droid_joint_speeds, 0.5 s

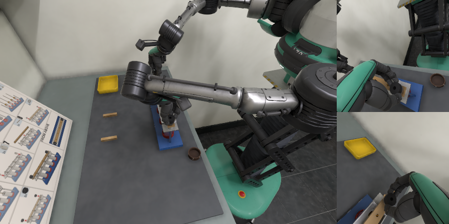R joints 96 38 -97 92 62 -107 126, 535 -227 161, 0 0 -100, 26 -97 0, 23, tips 16 28 124, 24 66 125, 6 66 125, -11 42 56, -22 42 51. L joints 89 10 -84 39 120 -100 -104, 538 51 163, 0 0 -100, 71 71 0, 22, tips 16 -27 124, 24 -64 126, 7 -64 125, -10 -43 56, -22 -41 51. Torso joints 311. Base. Camera 619 401 551, -15 -69 -71, -98 21 0

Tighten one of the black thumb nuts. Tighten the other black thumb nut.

[0.04, 0.16, -0.04, 0.24, -0.14, 0.23, -0.34, 0.70, -0.006, -0.030, 0.006, 0.003, 0.023, 0.004, 0.000, 0.021, 0.006, 0.000, 0.000, 0.000, 0.000, 0.000, 0.000, -0.05, 0.28, 0.06, 0.44, -0.01, 0.34, 0.54, 0.71, 0.004, 0.035, 0.008, 0.003, -0.022, 0.004, 0.000, -0.016, 0.003, 0.000, 0.000, 0.000, 0.000, 0.000, 0.000, -0.001, 0.000, 0.000, 0.000]
